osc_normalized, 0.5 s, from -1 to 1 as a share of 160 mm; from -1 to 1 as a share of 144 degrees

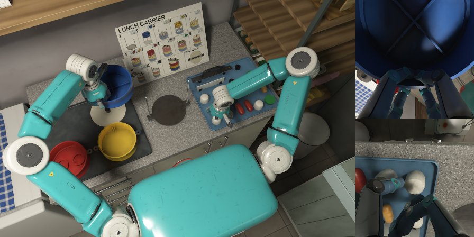R 342 -249 66, 9 -8 -99, 69 73 0, 49, tips 0 -31 123, -17 0 79, 0 31 123, 11 0 102. L 463 202 291, 1 -1 -100, 4 -100 1, 1, tips 0 6 121, 7 0 122, 0 -8 123, -8 0 123. Base. Camera -93 126 1156, 40 -17 -90, -38 -93 0

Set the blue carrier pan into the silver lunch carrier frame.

[0.000, 0.000, 0.000, 0.000, 0.000, 0.000, 0.22, 0.000, 0.000, 0.000, 0.000, 0.000, 0.000, 0.000, 0.000, 0.000, 0.000, 0.000, 0.000, -0.134, -0.717, -0.006, 0.000, 0.000, 0.000, 1.00, 0.000, 0.005, 0.011, 0.000, 0.000, 0.000, -0.006, 0.000, -0.006, 0.000, 0.000, 0.000, 0.000, 0.000, 0.000]
